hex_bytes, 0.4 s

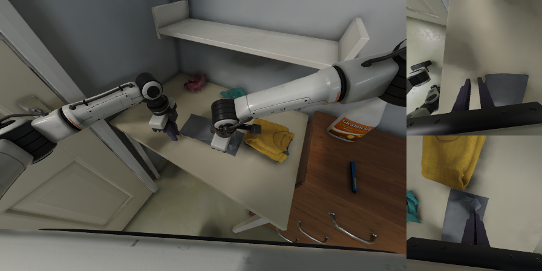R 91 462 330, 15 93 34, -37 37 -85, 2. L -124 473 375, 12 99 8, 20 -11 97, 20. Base. Head 3 52. Camera 1309, 0 78 62, 100 0 0

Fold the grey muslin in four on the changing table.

83E8217FE8F070D80DFB6800800800800800800D8C800800800800800
